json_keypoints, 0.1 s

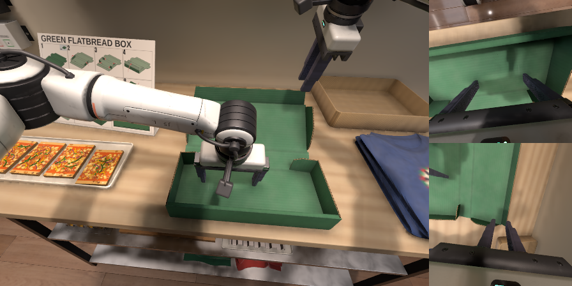R 643 -192 213, 31 0 -95, 95 1 31, 30. L 451 -6 17, 27 0 -96, -1 100 0, 128. Base. Head 5 45. Camera 149 7 456, 70 6 -71, 9 -100 0
{"right": {"points": [605.8, -192.3, 327.3, 619.6, -192.6, 205.5, 667.0, -192.0, 221.1]}, "left": {"points": [418.3, -5.9, 132.9, 450.5, 68.1, 17.4, 451.6, -79.5, 17.5]}, "base": [0.0, 0.0, 0.000], "head": [0.088, 0.786]}

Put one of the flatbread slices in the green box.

{"right": {"points": [604.7, -192.4, 334.2, 617.8, -192.6, 212.3, 665.4, -192.0, 227.7]}, "left": {"points": [418.5, -4.3, 121.3, 449.5, 69.5, 5.3, 449.8, -78.3, 5.5]}}
